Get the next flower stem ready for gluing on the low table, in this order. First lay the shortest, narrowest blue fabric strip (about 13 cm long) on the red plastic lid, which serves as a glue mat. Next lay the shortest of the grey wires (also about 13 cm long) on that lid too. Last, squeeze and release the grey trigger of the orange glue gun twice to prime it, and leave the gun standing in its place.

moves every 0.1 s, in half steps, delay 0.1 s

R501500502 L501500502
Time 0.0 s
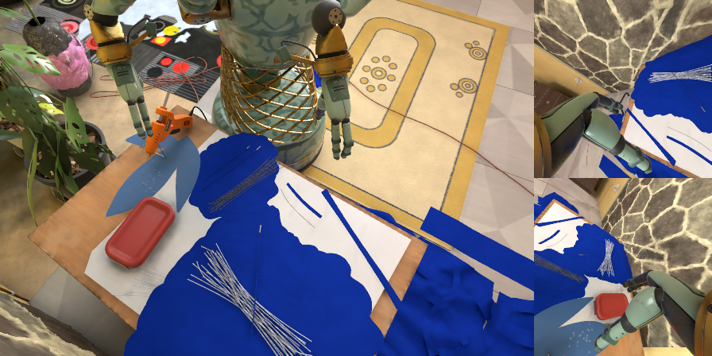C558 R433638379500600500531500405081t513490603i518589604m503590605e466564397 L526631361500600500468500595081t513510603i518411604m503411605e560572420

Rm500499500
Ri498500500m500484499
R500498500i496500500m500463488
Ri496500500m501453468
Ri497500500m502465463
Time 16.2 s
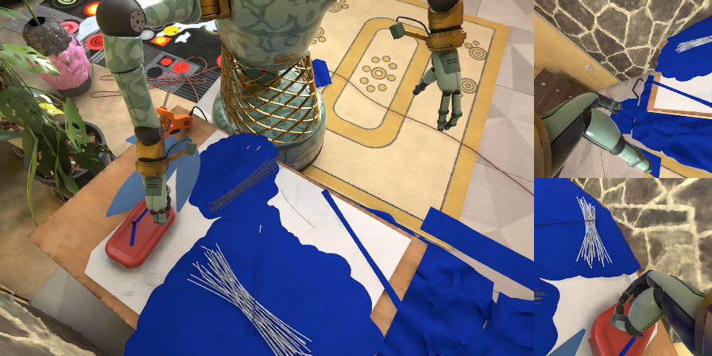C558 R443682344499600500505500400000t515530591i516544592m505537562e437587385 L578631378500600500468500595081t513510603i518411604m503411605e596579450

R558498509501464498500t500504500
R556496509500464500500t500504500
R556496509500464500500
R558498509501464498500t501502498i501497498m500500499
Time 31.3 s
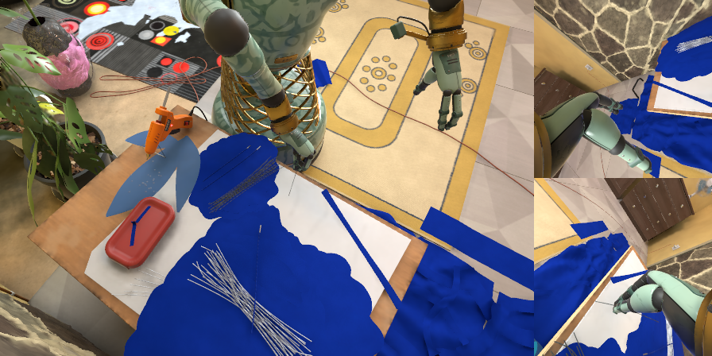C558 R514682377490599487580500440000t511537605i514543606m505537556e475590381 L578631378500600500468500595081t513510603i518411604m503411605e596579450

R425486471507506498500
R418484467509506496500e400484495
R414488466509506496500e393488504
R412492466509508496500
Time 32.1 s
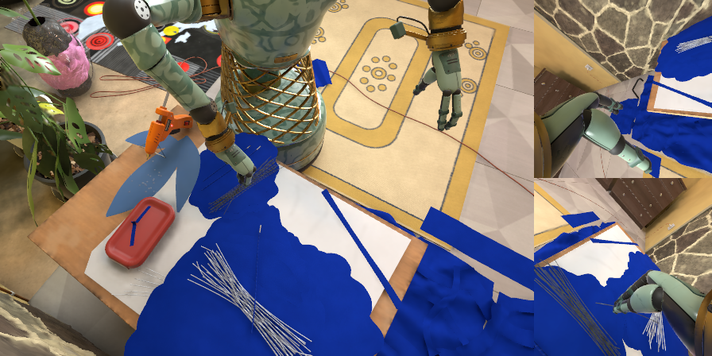C558 R478678363495600503574505433000t511537605i514543606m505537556e434586387 L578631378500600500468500595081t513510603i518411604m503411605e596579451

R412498466511508497500
R412498464511508497500
R411498463509508498500
R411498463509508498500
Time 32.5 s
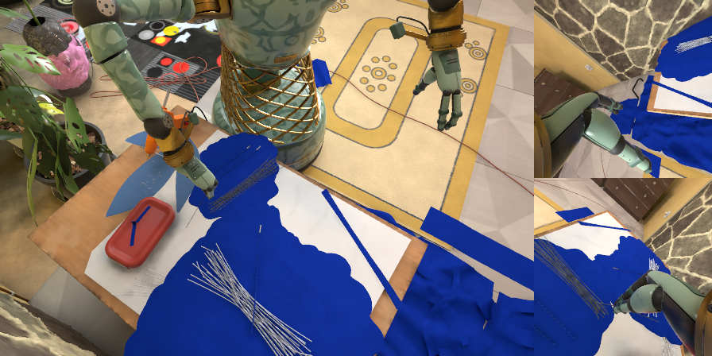C558 R458677355499599512571509430000t511537605i514543606m505537556e421590394 L578631378500600500468500595081t513510603i518411604m503411605e596579450

R414498464509508498500
R418500465509506498500
R429508470506506500500
R444516477504504501500
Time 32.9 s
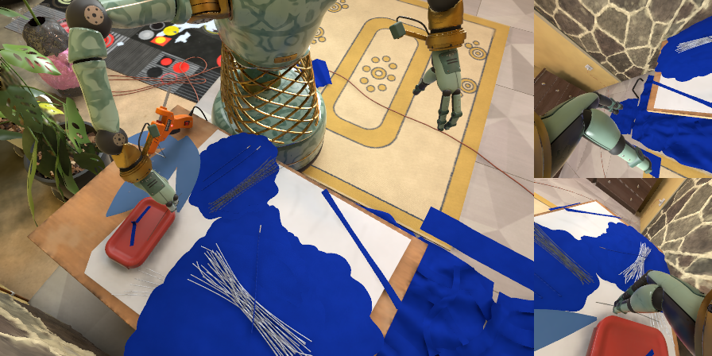C558 R439678348503598519567512427000t511537605i514543606m505537556e418598395 L578630378500600500468500595081t513510603i518411604m503411605e596579450

R461522483502502501500
R474526489
R485524494
R492518498
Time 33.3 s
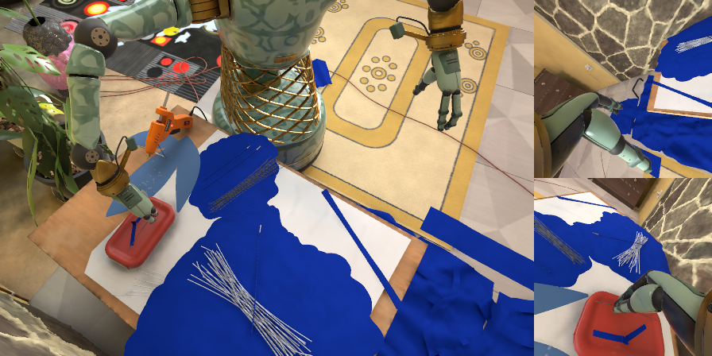C558 R431683344503598521566514426000t511537605i514543606m505537556e419605392 L578631378500600500468500595081t513510603i518411604m503411605e596579450

R498512499
R500506500
hold
hold
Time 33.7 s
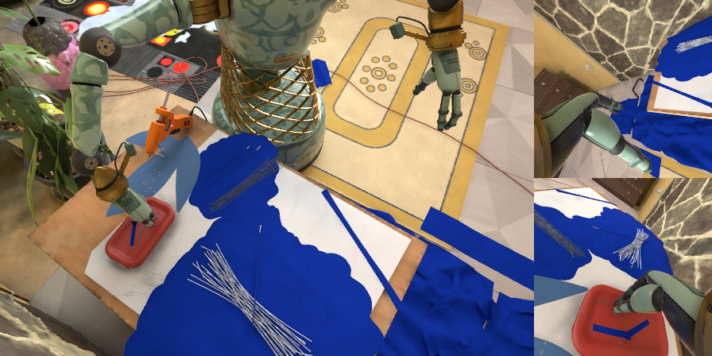C558 R430686344503598521566513426000t511537605i514543606m505537556e420607392 L578630378500600500468500595081t513510603i518411604m503411605e596579450

hold
hold
R503498503
hold
hold
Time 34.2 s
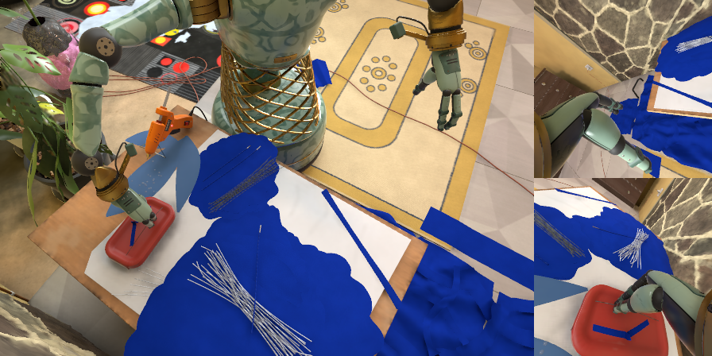C558 R431686344503598521566513426000t511537605i514543606m505537556e420606392 L578630378500600500468500595081t513510603i518411604m503411605e596579450

hold
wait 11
Rt502505498i501496498m500500501
Rt502495500i500503500m500499504
Rt502491500i499508500m500501504
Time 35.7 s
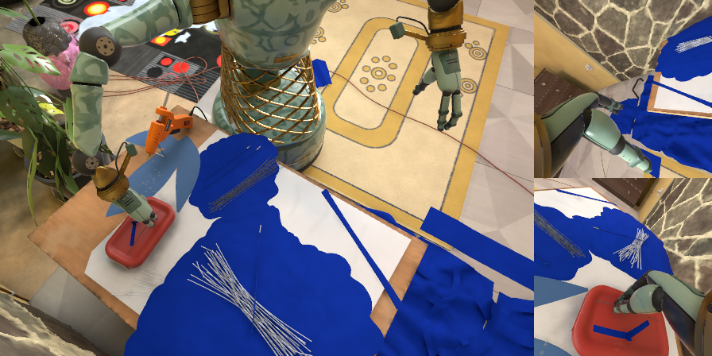C558 R431686344503598521566513426000t511536605i514544605m505537557e420606392 L578630378500600500468500595081t513510603i518411604m503411605e596579450

Rt502490499i499508500m500500505
Ri499506500m500500502
Rt500497499m500500501
Ri500501500m500500501
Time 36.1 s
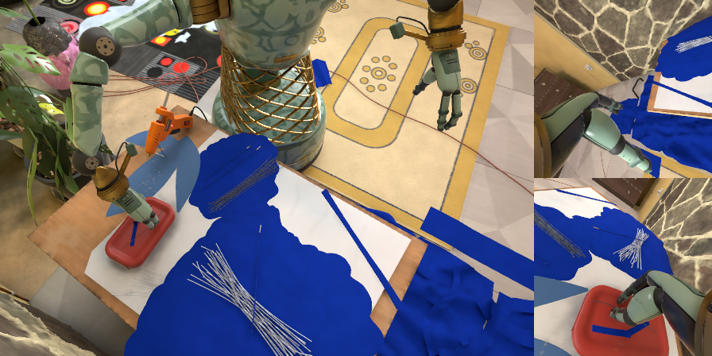C558 R431686344503598521566513426005t513527604i513552605m505537562e420606392 L578630378500600500468500595081t513510603i518411604m503411605e596579450

R501496502
R501492502
R499484502
R501474504499500502500
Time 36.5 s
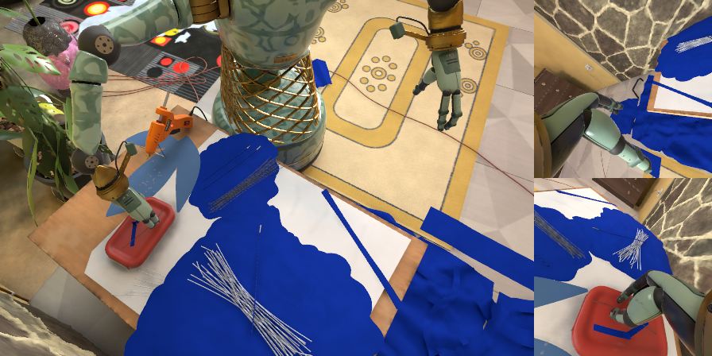C558 R431684344503598520566513426005t513527604i513552605m505537562e419605393 L578631378500600500468500595081t513510603i518411604m503411605e596579450

R503472505501500502500
R503482503
Re491508510
hold
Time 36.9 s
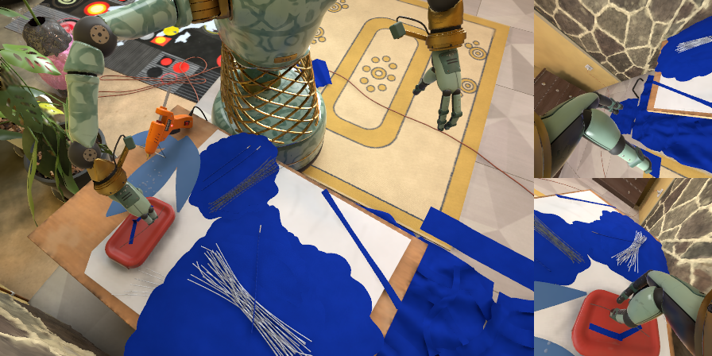C558 R431680344502598521566515427005t513527604i513552605m505537562e417603394 L578631378500600500468500595081t513510603i518411604m503411605e596579450

R499498502e489516511
R503494505499500502500t500494500i500506500e489512511
R506484514502502509500t500486500i500514500e490488514
R514476525505502518500t500478500i500521500e492470512
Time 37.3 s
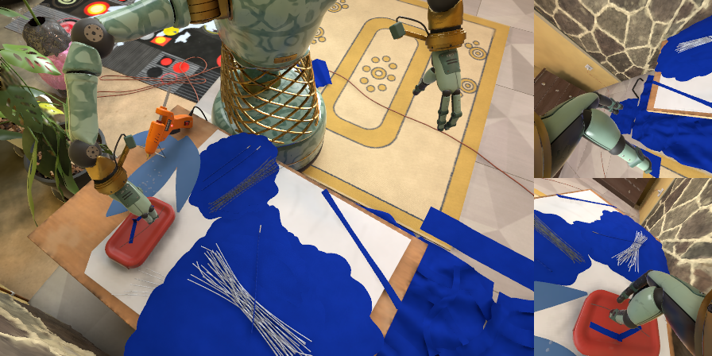C558 R432679346499598522565517426013t513521604i513558605m505537562e415604398 L578631378500600500468500595081t513510603i518411604m503411605e596580450

R521480537510502525500t500480500i500519500e499458510
R525486544511502530500
R524488548511502534500
R524488550513502535500t500498500
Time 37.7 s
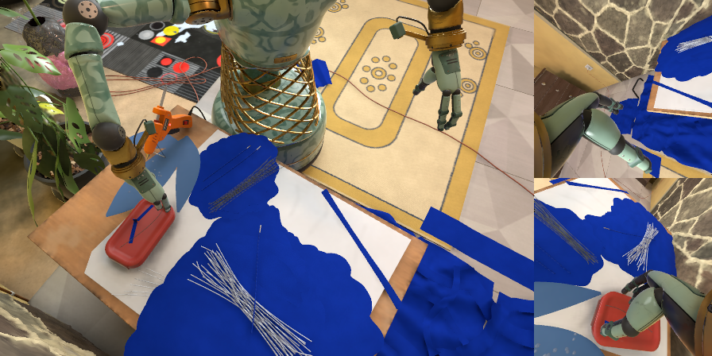C558 R436676355478593529558536427042t513502604i513576605m505537562e418591397 L578630378500600500468500595081t513510603i518411604m503411605e596579450

R526488551513504535500
R526490551511504534500
R526492551511504534500
R526492551513504535500
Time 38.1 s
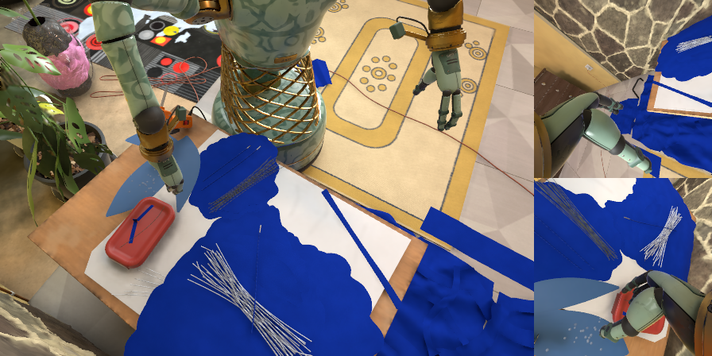C558 R440673366455581537543557430043t513502604i513576605m505537562e441576389 L578631378500600500468500595081t513510603i518411604m503411605e596579450

R526494549513504535500e609486480
R524494548511502534500e600498490
R524494550511502534500
R524496550511504534500
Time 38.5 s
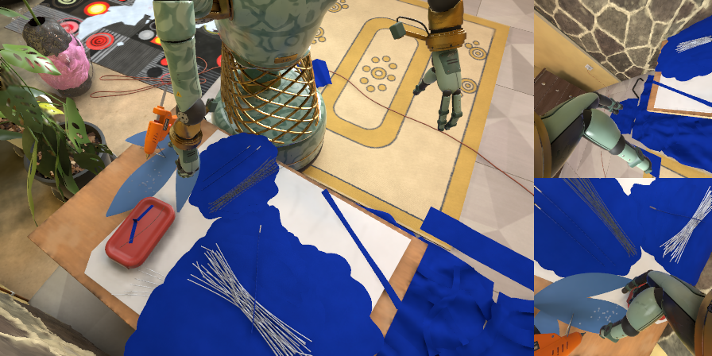C558 R445671377435562545524572435043t513502604i513576605m505537562e465574387 L578631378500600500468500595081t513510603i518411604m503411605e596579450

R519502551512504532500
R516512554512504532500
R511522557512504532500
R505532557512502532500
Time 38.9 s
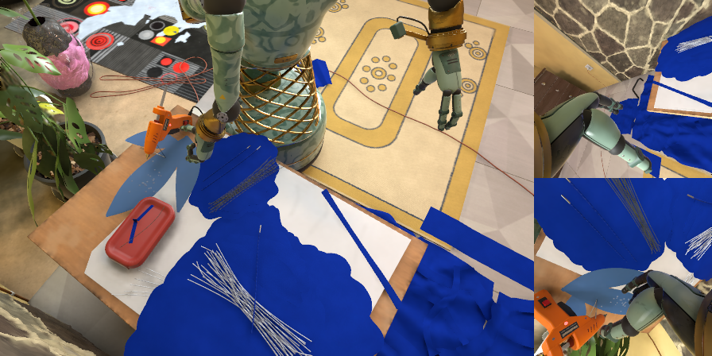C558 R448672389423539551502581441043t513502604i513576605m505537562e483582388 L578631378500600500468500595081t513510603i518411604m503411605e596579450

R503538559512502532500e539574486
R501540558512504532500e518580480
R500538554511504530500e511578484
R500532548508502525500e508572492
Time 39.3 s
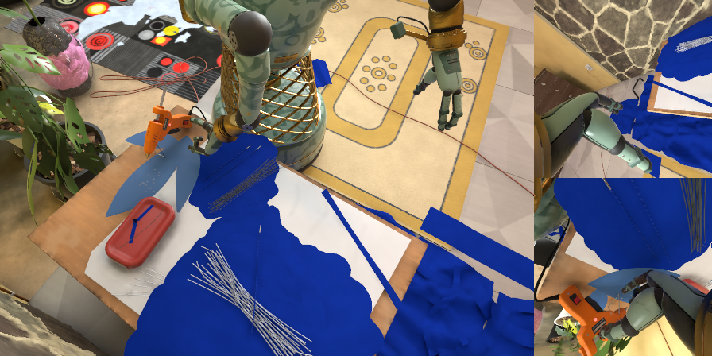C558 R449680402418514555480583449043t513502604i513576605m505537562e490599385 L578631378500600500468500595081t513510603i518411604m503411605e596579450

R499524533506502516500e502550494
R499514520504502509500e495532495
R499506510
hold
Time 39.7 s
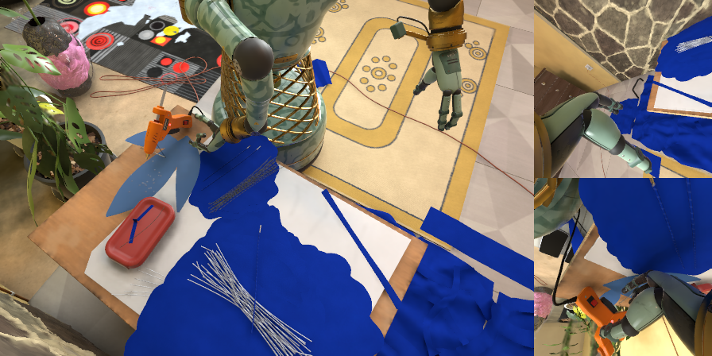C558 R449683407417505556472583451043t513502604i513576605m505537562e490607384 L578631378500600500468500595081t513510603i518411604m503411605e596579450

hold
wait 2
R498502499
R497504497
hold
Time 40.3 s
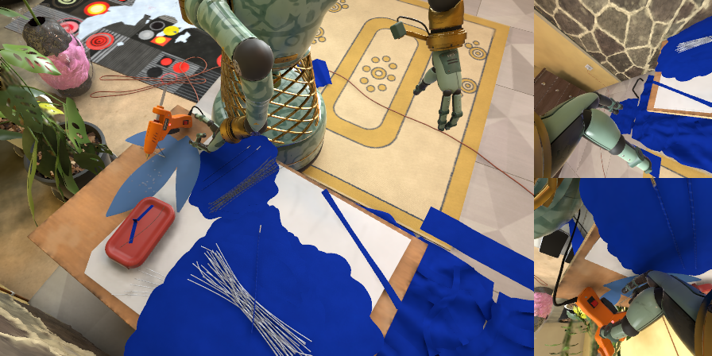C558 R448683407417505556472583451043t513502604i513576605m505537562e490607384 L578631378500600500468500595081t513510603i518411604m503411605e596579450

hold
Ri499500500
Ri500501500m500499501
Rt500497500i501504500m499501511
Rt500493500i503509500m498514531
Rt500490500i504509500m498534539
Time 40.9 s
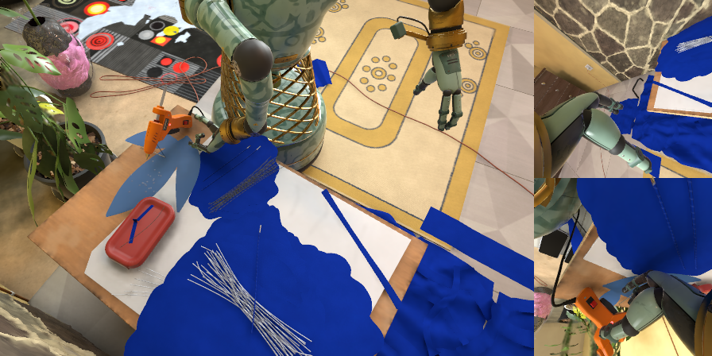C558 R448683407417505556472583451049t513498604i514582606m504538577e490607384 L578631378500600500468500595081t513510603i518411604m503411605e596579450

Rt500491499i504507499m499546528
Rm500539512
Ri501503499m500522501
Rm500510500
